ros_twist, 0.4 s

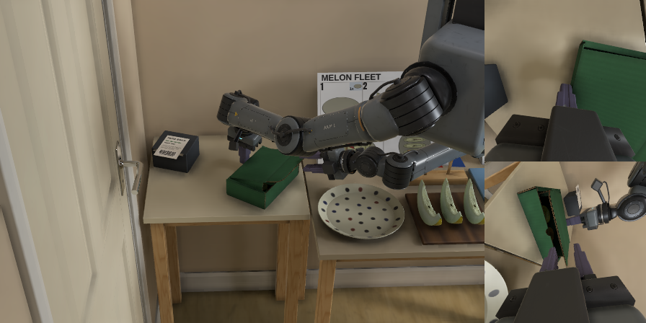R 407 33 127, 93 7 -35, 35 2 94, 34. L 617 57 62, 10 -13 -99, -99 -9 -9, 0. Base. Camera -412 1426 1289, 49 -65 -59, -80 -60 0

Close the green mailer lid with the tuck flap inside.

right_twist: {linear: {x: 0.045, y: 0.004, z: -0.040}, angular: {x: 0.01, y: -0.17, z: 0.00}}
right_gripper: {position: 0.024}
left_twist: {linear: {x: -0.005, y: 0.003, z: 0.002}, angular: {x: 0.00, y: 0.00, z: 0.00}}
left_gripper: {position: 0.000}
cmd_vel: {linear: {x: 0.000, y: 0.000}, angular: {z: 0.000}}
